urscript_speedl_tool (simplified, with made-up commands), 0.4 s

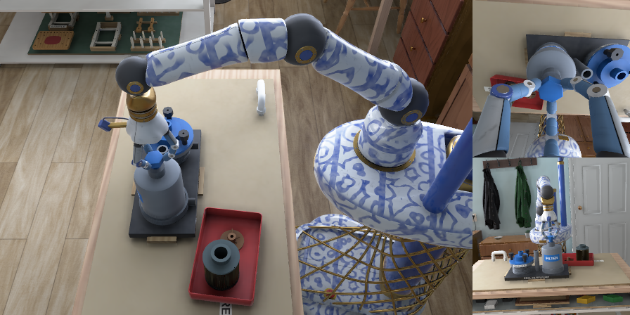R -196 830 659, 0 100 0, 45 0 89, 37, tips 0 -27 146, 23 13 146, -23 14 146. Base. Camera 1874, 0 78 62, 100 0 0

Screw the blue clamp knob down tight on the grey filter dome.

speedl(in_tool([0.000, 0.001, 0.000, 0.01, -0.01, 1.70]), a=5)
rq_move(215)
set_thumb([0.000, 0.000, 0.000])
set_index([0.000, 0.000, 0.000])
set_middle([0.000, 0.000, 0.000])
set_base([0.000, 0.000, 0.000])
